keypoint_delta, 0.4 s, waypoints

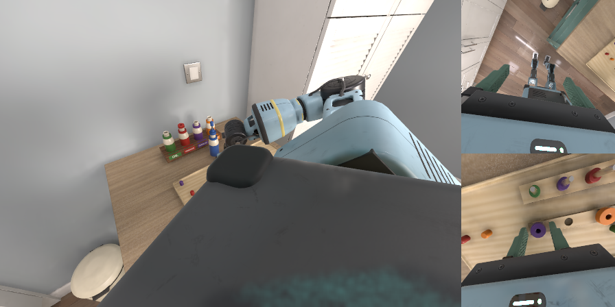R -1 506 451, -8 99 11, 81 0 58, 44. L -319 148 -52, 0 100 0, 50 0 87, 110. Base. Head -60 42. Camera 1422, 0 67 74, 100 0 0

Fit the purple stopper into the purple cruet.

R500501500532500524468500477 L500500500 B500500500
